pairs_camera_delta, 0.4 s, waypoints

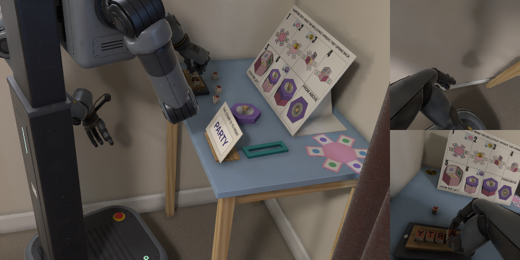R 4 -207 1634, -8 61 79, 99 13 1, 4, tips 16 31 123, 24 57 125, 6 45 63, -14 43 56. L -340 43 1805, 48 83 27, 42 5 -90, 96, tips 17 13 122, 29 -106 123, 6 -107 125, -18 -107 121. Camera 1609, 5 -82 -57

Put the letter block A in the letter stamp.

R: position x=+2 y=+7 z=+6 rotation rx=-0.2 ry=+1.6 rz=+1.1 grip=-4 thumb thumb_x=+3 thumb_y=+11 thumb_z=-3 index index_x=-1 index_y=-9 index_z=-4 middle middle_x=+0 middle_y=+0 middle_z=+0 ring ring_x=+0 ring_y=+0 ring_z=+0 | L: position x=+0 y=+0 z=+0 thumb thumb_x=+0 thumb_y=+0 thumb_z=+0 middle middle_x=+0 middle_y=+0 middle_z=+0
